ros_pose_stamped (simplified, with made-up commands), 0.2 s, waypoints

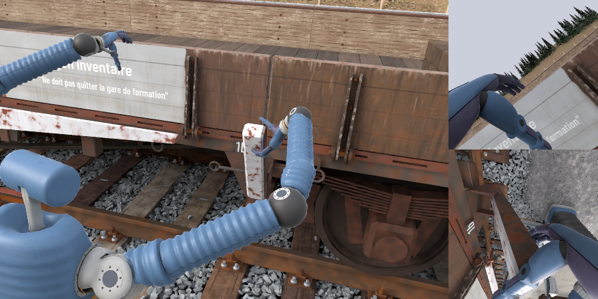R 775 -496 1455, 51 85 -16, -26 -3 -97, 116, tips 20 -28 138, 16 122 139, 3 112 141, -10 105 139. L 782 130 1733, 73 -12 -67, -68 0 -73, 116, tips 15 27 139, 23 -110 143, 6 -111 142, -10 -112 138. Camera -741 -743 2069, 88 23 -41, 27 -96 5
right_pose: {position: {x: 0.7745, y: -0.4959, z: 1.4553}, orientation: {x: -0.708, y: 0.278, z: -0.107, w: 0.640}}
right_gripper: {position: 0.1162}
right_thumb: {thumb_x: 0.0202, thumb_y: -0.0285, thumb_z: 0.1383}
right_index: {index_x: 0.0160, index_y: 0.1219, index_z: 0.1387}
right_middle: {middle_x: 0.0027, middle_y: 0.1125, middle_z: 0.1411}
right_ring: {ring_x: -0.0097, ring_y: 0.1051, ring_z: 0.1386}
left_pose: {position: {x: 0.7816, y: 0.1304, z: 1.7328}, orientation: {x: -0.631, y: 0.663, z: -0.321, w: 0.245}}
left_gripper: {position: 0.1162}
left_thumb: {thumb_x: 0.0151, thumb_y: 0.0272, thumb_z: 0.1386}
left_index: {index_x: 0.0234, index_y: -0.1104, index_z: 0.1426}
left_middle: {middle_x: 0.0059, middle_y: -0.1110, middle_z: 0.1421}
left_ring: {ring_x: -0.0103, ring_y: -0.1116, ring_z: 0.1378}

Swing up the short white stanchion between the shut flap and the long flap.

right_pose: {position: {x: 0.8320, y: -0.4919, z: 1.4926}, orientation: {x: -0.682, y: 0.281, z: -0.183, w: 0.650}}
right_gripper: {position: 0.0980}
right_thumb: {thumb_x: 0.0150, thumb_y: -0.0270, thumb_z: 0.1387}
right_index: {index_x: 0.0230, index_y: 0.0780, index_z: 0.1447}
right_middle: {middle_x: 0.0062, middle_y: 0.0938, middle_z: 0.1428}
right_ring: {ring_x: -0.0108, ring_y: 0.1108, ring_z: 0.1372}
left_pose: {position: {x: 0.7816, y: 0.1309, z: 1.7325}, orientation: {x: -0.631, y: 0.663, z: -0.321, w: 0.244}}
left_thumb: {thumb_x: 0.0151, thumb_y: 0.0269, thumb_z: 0.1388}
left_index: {index_x: 0.0233, index_y: -0.1103, index_z: 0.1428}
left_ring: {ring_x: -0.0110, ring_y: -0.1110, ring_z: 0.1379}
